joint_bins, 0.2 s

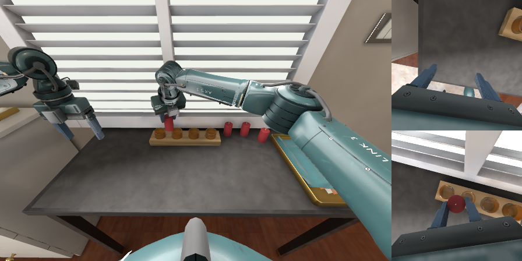R joints 95 -2 -86 65 -104 76 -139, 571 113 145, 39 20 -90, 47 -88 1, 38. L joints 107 67 -92 101 -81 101 -146, 436 357 165, 1 -1 -100, -1 -100 1, 90. Torso joints 254. Base. Head 0 38. Camera 116 0 435, 79 0 -62, 0 -100 0

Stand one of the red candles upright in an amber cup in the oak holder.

128 113 129 105 131 126 117 81 128 128 128 128 128 128 128 210 128 128 128 128 128 128
